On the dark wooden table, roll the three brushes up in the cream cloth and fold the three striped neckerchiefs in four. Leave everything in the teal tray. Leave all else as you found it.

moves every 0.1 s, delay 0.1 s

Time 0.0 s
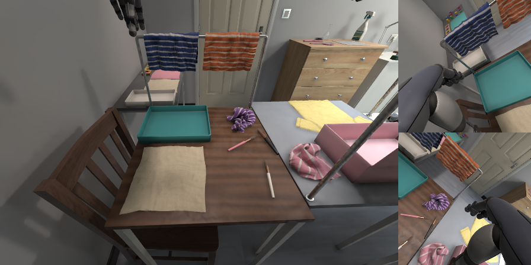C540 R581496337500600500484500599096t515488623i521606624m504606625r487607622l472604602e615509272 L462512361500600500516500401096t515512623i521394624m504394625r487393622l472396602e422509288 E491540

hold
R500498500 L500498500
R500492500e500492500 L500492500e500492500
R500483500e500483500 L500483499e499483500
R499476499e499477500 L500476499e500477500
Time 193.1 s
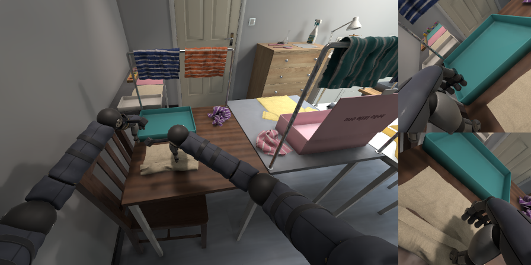C540 R474634372500600499475501597057t515511624i521583625m504583625r487583622l473586609e549604309 L431618388500599515498515401064t515493625i521413626m504415626r488415622l473416611e403596284 E491540

R528498527500492500500t500506500i500496500m500498500r500497500l500496500 L505505501497502500500t500497500i500505500r500505500l499501498
R521501524499495500500t499500500i500499500m500500501 L505511503496502500500t500497500i500505500m500505500l499502498
R513503521499497500500t500504500i500497500m500498500r500497500l500497500 L506519506494502500500t500497500m500505500r500503500l499504498
R508505519t500501500i500498500m500497500 L507522507493502500500t500496500i500504500l499501499
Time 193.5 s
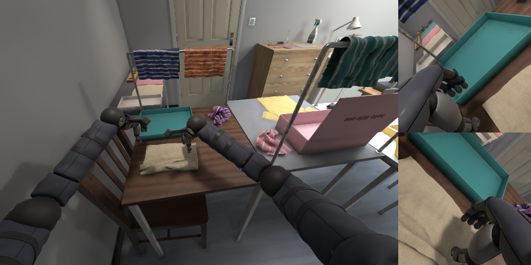C540 R486634384500600498465502594050t515516624i521579625m504582625r487580622l472581609e556599312 L433621388500599511495511401055t515489625i521420626m504420626r488421622l473419610e406596286 E491540

R508505519500499500500i500499500m500499500r500496500l500497500 L507522506493502501500t500496500i500503500m500503500r500503500l500502500
R508505519500499499500t500506499i500497500m500498500 L508522505493502501500t500496500
R508505518500498499500t500499500i500500501m499500500 L507521505494502500500i500502500m500502500
R504504511500499500500t500504500i500497500m500498500 L504517504497502500500t500489498i500506499m500504499
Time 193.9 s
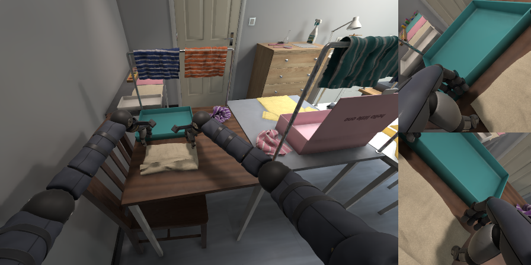C540 R489636391501600497463503593047t515517624i521578625m504580625r487577622l472579609e554596314 L436630390500600501493501400046t515485625i521424626m504424626r488423622l472421609e413594290 E491540

R502505503t500498501i500499500m500497500 L501512501499501500500t500498500i501500500m500500499
R500505499t500502500i500498499m500499500 L500509499i500499500m500499500
R500505499t500498500m500497500 L500509499
R500506500t500499500 L500509500i500499500
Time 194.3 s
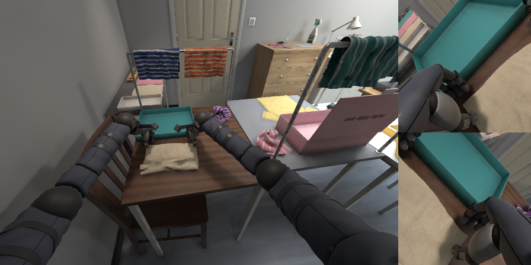C540 R491638395501600497462503592042t515519625i521575625m504577625r487576622l472578609e553595314 L437637391500600497491497400040t515480624i521426625m504425625r488424622l473422609e416594292 E491540

R500505500 L500508501
R500503500i500500501 L499506500
hold
hold
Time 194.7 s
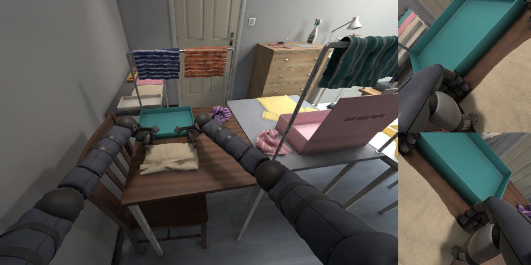C540 R491640395501600497462503592042t515518624i521575625m504575625r487576622l472578609e552596314 L437640392500600497491497400041t515481625i521425625m504425625r488424622l473422609e416595291 E491540

hold
R500502500 L500501500
R500504500 L500503500501500500500
R500506499501500501500 L501505500
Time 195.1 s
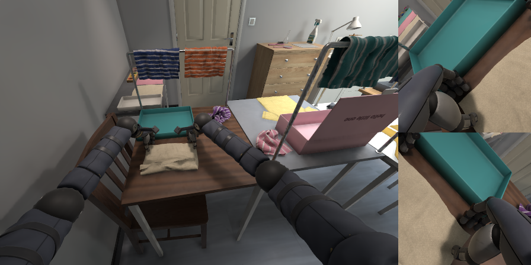C540 R491641395501600497462503592042t515518624i521575626m504575625r487576622l472578609e552596314 L437641392500600497491497400042t515481625i521425625m504425625r488424622l473422609e416595291 E491540

R500505499 L500505500501500500500
R501503500501500500500
hold
hold
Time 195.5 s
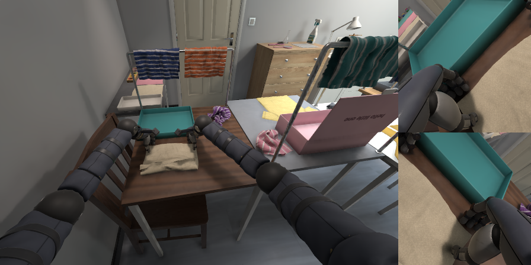C540 R491642395500600499462501592042t515518624i521575626m504575625r487576622l472578609e553597313 L437642392500600498491498400042t515481625i521425625m504425625r488424622l473422609e416597291 E491540

Ri500501499
hold
R500501500501500500500 L500500499501500500500
R500500499502500501500 L500500499503500500500
R500501499502500501500t500504499r500495499l500495500 L500501499503500500500t500496500i500501500m500501500r500502500l500502500
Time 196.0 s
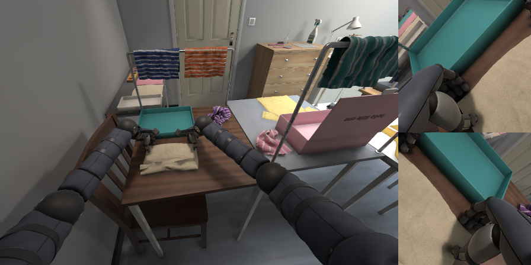C540 R491642395500600499462501592042t515518624i521575625m504575625r487576622l472578609e553598313 L437642392500600499491499400042t515481625i521425625m504425625r488424622l473422609e416597290 E491540

R501501499t501513498i500495500m500497500 L500500498t500491498i500504499m500503499r500506500l500506500
R501501498t500503500i500498501r500497500l500498500 L500501498t500496500i500502500m500501500r500506500l500506500
R501501498i500500501m500499500r500498500l500498500 L500501498t501487497i500507499m500504499r500505500l500505500
R501500498t501510498i500494499m500496499r500497500l500497500 L500500498t500500501i500502500m500503500r500501500l500501500
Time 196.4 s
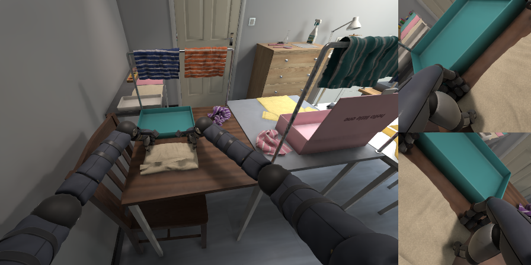C540 R491642395499600501462499592032t515526623i521573625m504573625r487571621l472574609e555599312 L437642391500600502491502400033t515475624i521427625m504427625r488429622l472427609e415599289 E491540

R501501498t503527491i499485496m500492498r500496500l500496500 L500500497t500494499i500504500r500502500l500502500
R501501498t504538483i499478493m500488496l500497500 L500500498t501481494i500510498m500506499r500503500l500503500
R501500498t503530486i499482495m500489497r500496500l500496500 L500500498t499500500i500499500m500500501
R501499498t502516492m500492498r500495500l500495500 L499500498t501488497i500506499m500504499r500503500l500503500
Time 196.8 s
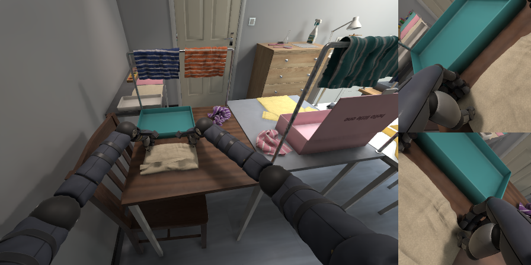C540 R491643394499600501462499592009t517542619i521563623m504567624r487568622l472571609e555600312 L437642390500600502491502400025t515470623i521431625m504430625r488431622l472429609e414599288 E491540

R501499498501500501500t502511496m500495500r500495500l500495500 L499500497t502481492i499512497m500508498r500503500l500503500
R501500498t502511495i500486495m500496500r500495500l500495500 L500500497t500506502i500500501m500503500
R501500497500500500500t501507498i500487497r500496500l500495500 L501499498t499512504m500498501r500503500l500503500
Rt500501501i500490498m500498501r500496500l501496500 L500499498t500503502i500501500m500500501r500504500l500504500
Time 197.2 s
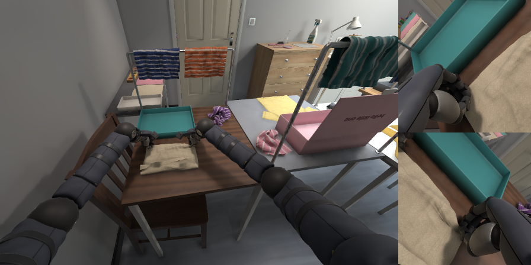C540 R492643393499600502462498592000t517551616i520562624m504558622r487562622l472564609e557601311 L437642389500600502491502400000t516453619i521441623m504437624r488436622l472434609e413600287 E491540

Rt499496503i500493499m500500501r500497500l501497500 L500500499t499508502i500500501m500501501r500499500l501500500
Rt499494503i500494498m500501501r500497500l500497500 Lr500498500l500499500
Rt499493504i500496499m500501501r500497500 Lt499508502r500498500l500498500
Rt499493503i500498500l500498500
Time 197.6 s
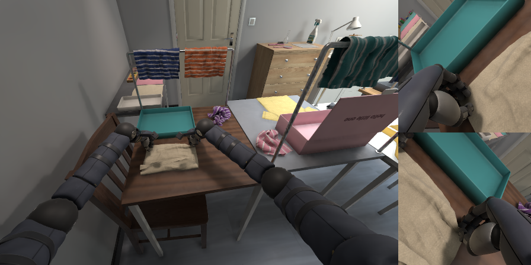C540 R492642393499600502462498592000t517549619i521561625m504558623r487558622l473560609e557601311 L437642389500600502491502400012t515464623i521438625m504436625r488437622l473436609e413600287 E491540

Rt500494503i500500501m500501501
Rr500499500l500499500
Rt500497501r500499500l500499500
Rm500499500l500498500
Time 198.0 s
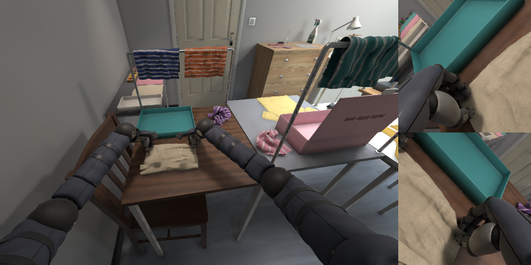C540 R492642393499600502462498592005t515539623i521559625m504559625r487555622l472557609e557601311 L437642389500600502491502400018t515469624i521437626m504436625r488436622l472434609e413600287 E491540

Rr500499500
Rt500498500 Lt501501501
Rt500498501
Ri500501500
hold
Lt500502500
Ri500499500
Rt501510496i500494498m500497499 L500500499503500500500
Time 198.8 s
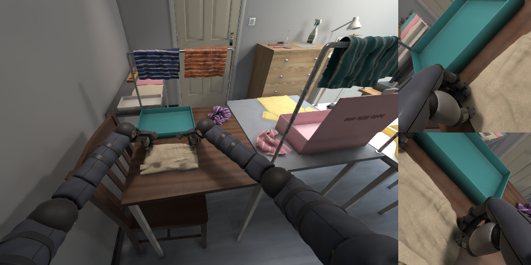C540 R492642393499600502462498592006t515538624i521560625m504558625r487554622l472556609e557601311 L437642389500600502491502400018t515469625i521437626m504436626r488436622l472434609e413600287 E491540

Rt503524489i499487495m500494497 L500499499505500499500t500503500i500499500r500499500l500499500
Rt505535481i499481492m501490496r500499500 L499499500505500499500t501505500i500497500m500497500r500497500l500497500
Rt505531482i499482492 L499499502t501503500i500499500m500499500r500499500l500499500
L500499503t500507500i500495500m500495500r500495500l500495500
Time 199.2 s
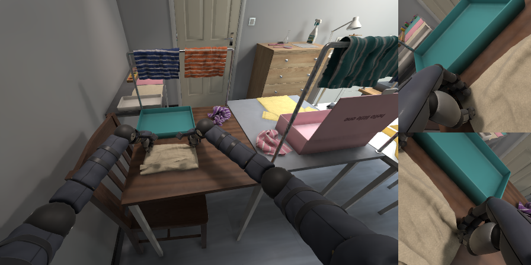C540 R492642393499600501462498592000t515546621i521557624m504554623r487554622l472556609e557601311 L437642389501600507491507401021t515472625i521436626m504436626r488435622l472433609e411602285 E491540

R500499500t504528483i497480491m500491496r500499500l500499500 L501499504t500504500i500499500m500499500r500499500l500498500
Rr500499500l500498500 L501499504t500506500i500493500m500494500r500493500l500493500
Ri496479491r500498500 L501500504499500500500t500499500i500498500m500499500r500498500l500498500
R500498500t504528483m501491496 L500500503t500504500i500493500m500493500r500493500l500493500
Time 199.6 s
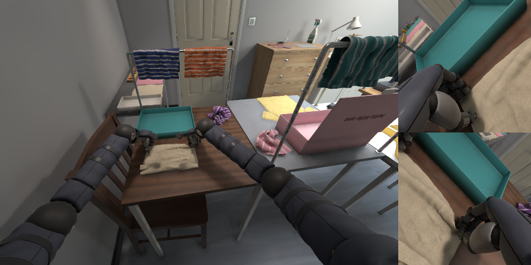C540 R492642392499600501462498592000t517548621i524558625m504554624r487553622l472555609e557601311 L437642390501600507490507401030t515477625i521432626m504432626r488431622l472429609e412601286 E491540

R500496500t504528482l500499500 L500499503499500500500t500504500
R501494500i497478490m501491496 L500500503498500500500
R501493499 L501500502498500501500
R500492498t504529482i497478490 L500501501497500501500
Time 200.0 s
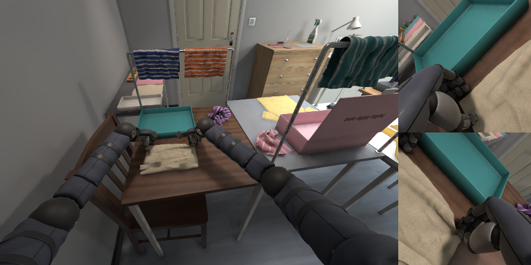C540 R492641392499600502462498592000t516548621i522557625m504554624r487551622l472554609e557600311 L437642391501600506491506401040t515481625i521426626m504426626r488425622l472423609e414600288 E491540

R500491498r500499500 L500502501495500501500
R501493499 L500502500495500500500
L501501500498500500500
hold
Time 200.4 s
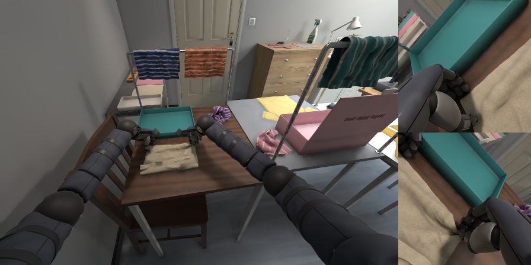C540 R492638392499600502462498592000t515549620i521558625m503554624r487551622l472553609e558600312 L437642392500600499490499400042t515482625i521425626m504425626r488424622l472422609e416597290 E491540

hold
Li500499500
Lt500498500i500501500m500502500r500502500l501501500
L500501499i500502500l501502500
L499501498m500502500l500501500
L499501497t500494499i500504499m500502499r500506500l500507500
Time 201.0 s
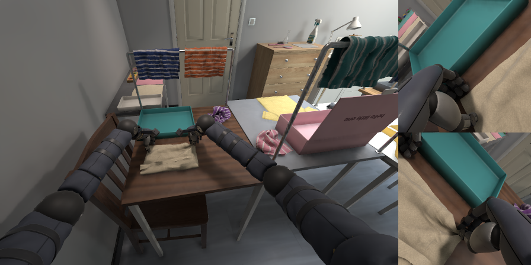C540 R492637392499600502462498592000t515550620i521558625m503554624r488550622l472553609e558599312 L437642392500600499491499400040t515481625i521425626m504426626r488426622l473423609e416597290 E491540

L499501497t501484497i500509498m500504499r500506500
L500501497t502474493i500515497m500507498
Lt503465486i500520495m500510497r500503500l500503500
L500500498t503471487i499518495m500511497r500504500l500504500
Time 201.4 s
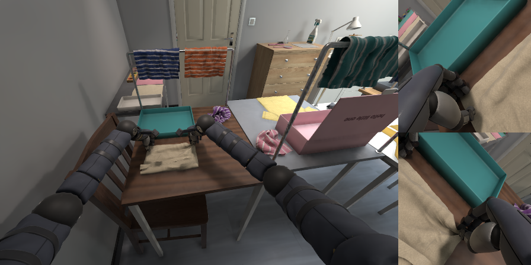C540 R492638392499600502462498592000t515550620i521558625m503554624r488550622l472553609e558599312 L437642390500600499491499400019t516466622i521434624m504431624r488432622l472430609e415598289 E491540

L500499497t502485494i499511497m500509499r500506500l500506500
Lt498523509i500493503m500497503r500503500l500503500
L500500498t498522509i501494503m500495504
L500500498i501496502m500496502
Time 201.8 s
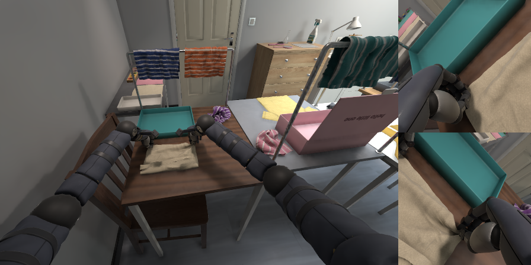C540 R492637392499600502462498592000t515550620i521558625m503554624r488550622l472553609e558599312 L437642390500600499491499400000t516451618i520441624m504441623r488437622l472435609e414599289 E491540

L499500497
Li500499500
L500501499
hold
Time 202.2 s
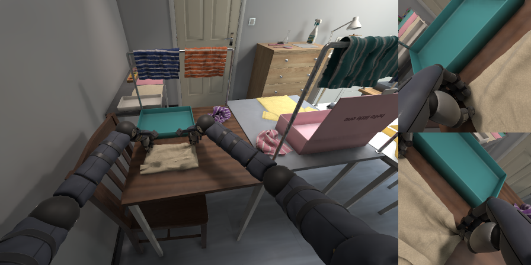C540 R492637392499600502462498592000t515550620i521558625m503554624r488550622l472553609e558599312 L437642389500600499491499400018t515470625i521437625m504437625r488437622l472435609e414599288 E491540

hold
L500498500t501500500
L500495500t501504500i500497500m500497500r500497500l500497500
L500494499500499500500
L501496497t500504500i500496500m500496500r500496500l500496500
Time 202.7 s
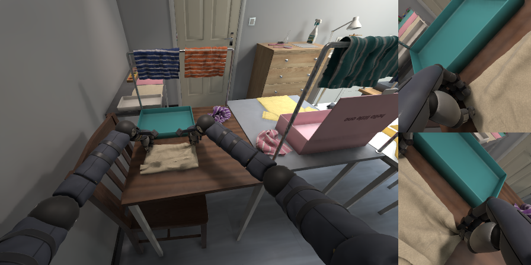C540 R492638392499600501462498592000t515550620i521558625m503554624r488550622l472553609e558599312 L437641388500600499491499400021t515471624i521435625m504435625r488435622l472433609e413599288 E491540

L502498495500498500500t500503500i500497500m500496500r500496500l500496500
L501499496t500504500i500496500m500496500r500496500l500496500
L501500497500499500500t500504500i500496500m500496500r500495500l500495500
L501501497499498500500t500504500m500497500
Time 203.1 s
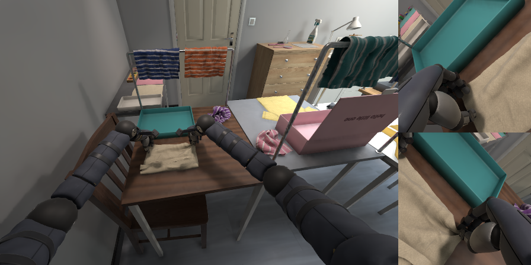C540 R492638392499600502462498592000t515550620i521558625m503554624r488550622l472553609e558599312 L437640387500600499493499400030t515475624i521431625m504430625r488430622l472428609e413600287 E491540

L501500496t500505500i500496500m500496500r500495500l500495500
L502499497500499500500
L501500497500498500500t500505500i500495500m500495500r500495500l500495500e496500498
L501500497500498500500r500497500
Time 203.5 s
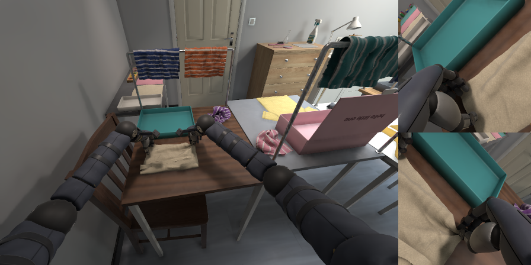C540 R492638392499600502462498592000t515550620i521558625m503554624r488550622l472553609e558599312 L438640386500600498495498400039t515480624i521426625m504426625r488425622l472423609e412600286 E491540

L501499498t500505500i500494500m500494500r500495500l500495500
L501500498500499500500i500497500m500497500r500497500l500497500
L501500498500498500500t500506500i500495500m500495500r500495500l501495500
L501500498500498500500t500504500i500497500m500497500r500497500l501497500
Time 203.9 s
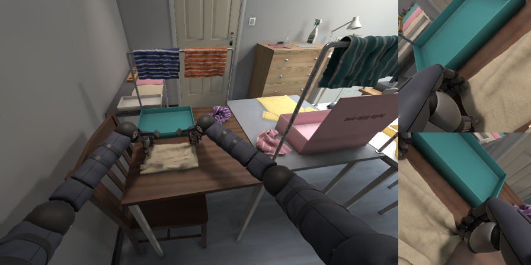C540 R492637392499600502462498592000t515550620i521558625m503554624r488550622l472553609e558599312 L438640385500600498498498400050t515485624i521421625m504421625r488420622l472418610e411600286 E491540

L502500498t500506500i500494500m500494500r500494500l501495500
L502500498500499500500t500503500i500497500m500497500r500497500l500498500
L501499499500498500500t500506500i500494500m500494500r500494500l500496499
L501499499500498500500t500503500i500497500m500497500r500497500
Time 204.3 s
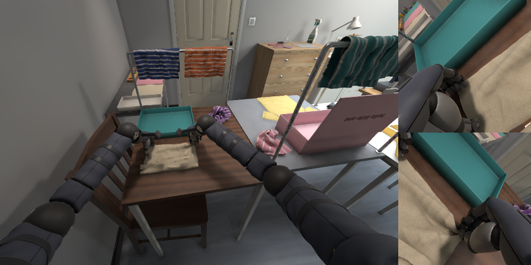C540 R492637392499600502462498592000t515550620i521558625m503554624r488550622l472553609e558599312 L439640384500600498500498400061t515491624i521415625m504415625r487415622l473413610e411601285 E491540

Lt500506500i500494500m500494500r500494500l500494498
L502500499500499500500t500504500r500497500l500498500
L502501499500498500500t500506500i500494500m500494500r500494500l500496499
L502502499500498500500l500497499
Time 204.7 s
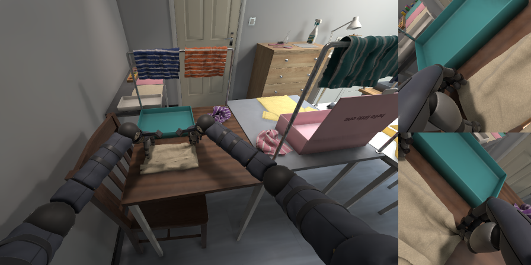C540 R492637392499600502462498592000t515550620i521558625m503554624r488550622l472553609e558599312 L439640383500600498502498400072t515497625i521409625m504409625r487409622l473408608e411601285 E491540

L501501500t500504500i500496500m500496500r500496500l500496498
L501500501500499500500
L500501501
L500503500501499500500
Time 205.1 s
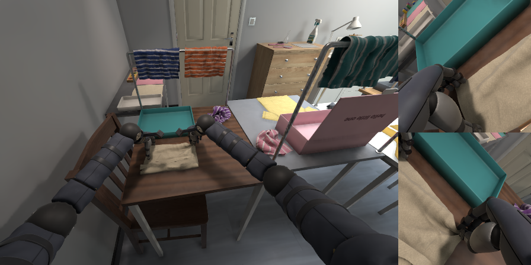C540 R492637392499600502462498592000t515550620i521558625m503554624r488550622l472553609e558599312 L440641384500600498504498400082t515501625i521405625m504405625r487405622l473407608e412602285 E491540

L500504500
L500504499501500500500r500502500l499498499
Lt501493501i500504501m500503501
L500501498t500497500i500503500m500504500l499499500
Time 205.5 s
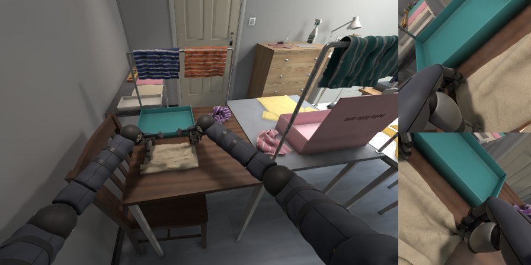C540 R492637392499600502462498592000t515550620i521558625m503554624r488550622l472553609e558599312 L440642384500600500505500400082t515501625i521405625m504404625r487405622l473408608e412603285 E491540

L500501497t500493500i500504500m500503500r500504500l499500500
L500501497t501482500i500509500m500505500r500505500l500501500
L500501498t500501500i500499500m500501500
L500501498t501486499i500508500m500507500r500505500l500504501
